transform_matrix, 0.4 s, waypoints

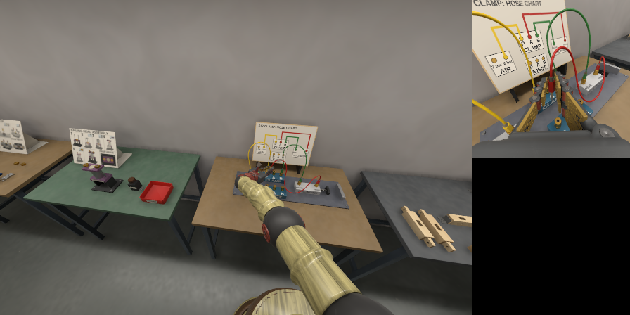R 788 18 222, 71 -63 -32, -67 -74 0, 16. Base. Camera 62 198 961, 74 4 -67, 5 -100 0
matrix: 0.232 -0.670 0.705 0.788 -0.213 -0.743 -0.635 0.018 0.949 -0.003 -0.315 0.222; gripper: 0.016
base: 0.000 0.000 0.000

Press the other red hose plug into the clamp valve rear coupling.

matrix: 0.090 -0.362 0.928 0.868 -0.040 -0.932 -0.360 -0.033 0.995 -0.005 -0.099 0.182; gripper: 0.000
